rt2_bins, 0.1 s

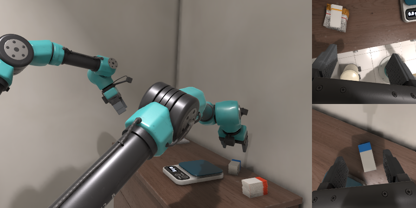R 915 -145 1071, 64 11 -76, 16 -99 -1, 68. L 721 319 1171, 40 -39 -83, -68 -73 1, 94. Camera -21 -565 1353, 73 67 -13, 68 -74 4

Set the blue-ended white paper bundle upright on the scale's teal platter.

0 133 129 119 128 128 130 71 128 128 128 128 128 128 0
